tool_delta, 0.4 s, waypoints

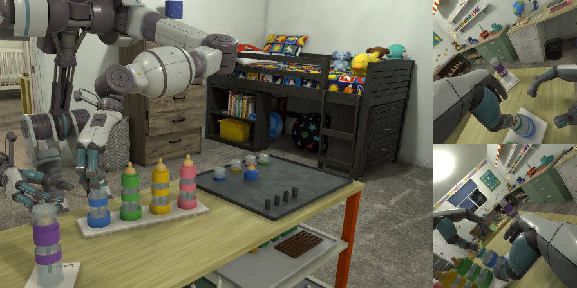R -389 415 944, 96 25 9, 9 1 -100, 72, tips 22 12 153, 29 105 154, 6 104 154. L -292 356 919, -1 100 2, 4 -2 100, 42, tips 22 -28 153, 30 -90 154, 5 -90 155. Base. Camera 509, 1 27 96, 100 -4 0

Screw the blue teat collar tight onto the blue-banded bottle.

R502502542500500500499t500500500i500500500m500500500 L464545452502499493521t500511501i500491501m500491500 B500500500
